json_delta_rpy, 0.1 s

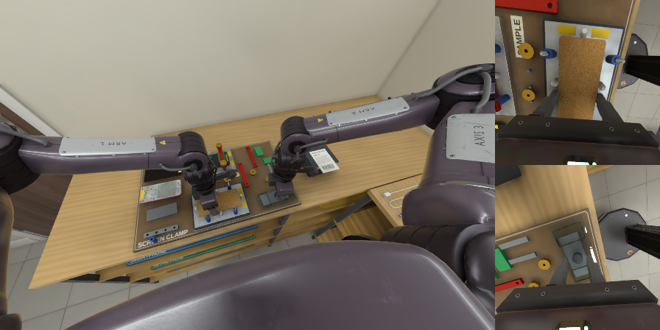R 368 -209 63, 0 0 -100, -98 20 0, 34. L 399 35 54, 0 0 -100, -100 -1 0, 73. Base. Camera 127 -22 626, 57 -16 -81, -27 -96 0

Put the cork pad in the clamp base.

{"left": {"position": {"x": -0.3, "y": 0.2, "z": -2.1}, "grip": 0.61}}
